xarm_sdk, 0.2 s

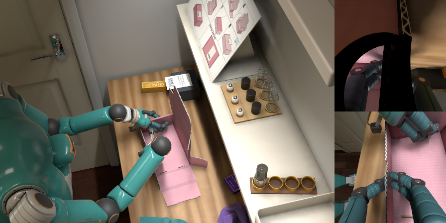R 461 40 44, -8 51 -86, 99 -9 -14, 0, tips 0 -9 144, 12 4 144, -12 5 145. L 576 168 28, 75 -7 -65, 11 99 1, 7, tips 0 11 145, 12 -13 146, -12 -12 147. Base. Camera 208 -948 1595, 21 58 -79, 91 -40 -6
right.set_servo_cartesian([460.6, 40.2, 44.3, -170.5, -29.7, 80.3])
right.set_gripper_position(0)
right.move_thumb(0.0, -8.9, 144.4)
right.move_index(11.5, 4.3, 144.5)
right.move_middle(-11.5, 5.5, 144.6)
left.set_servo_cartesian([575.5, 168.4, 28.4, 178.7, 49.2, 172.7])
left.set_gripper_position(46)
left.move_thumb(0.0, 11.4, 144.9)
left.move_index(11.5, -13.2, 146.0)
left.move_middle(-11.5, -11.9, 146.8)
base.move(0.0, 0.0, 0.0)

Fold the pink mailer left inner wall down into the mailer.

right.set_servo_cartesian([459.0, 39.1, 31.6, -170.1, -28.9, 79.9])
right.move_thumb(0.0, 15.9, 130.7)
right.move_index(11.5, -12.0, 136.3)
right.move_middle(-11.5, -10.6, 137.1)
left.set_servo_cartesian([577.6, 168.6, 26.3, 178.7, 51.7, 172.9])
left.set_gripper_position(0)
left.move_thumb(0.0, 8.0, 143.2)
left.move_index(11.5, -12.6, 145.9)
left.move_middle(-11.5, -8.4, 145.8)
